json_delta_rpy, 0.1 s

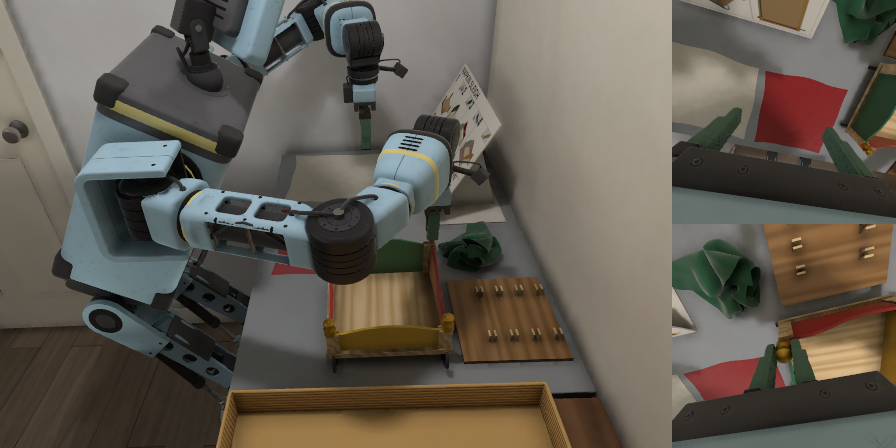R 557 -122 903, 0 0 -100, -1 -100 0, 21. L 437 130 1010, -1 1 -100, -1 -100 -1, 110. Base. Camera 408 -961 1527, -4 81 -58, 100 0 -7

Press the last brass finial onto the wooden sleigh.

{"right": {"position": {"x": 0.0, "y": 0.0, "z": -1.1}, "grip": 0.00}}
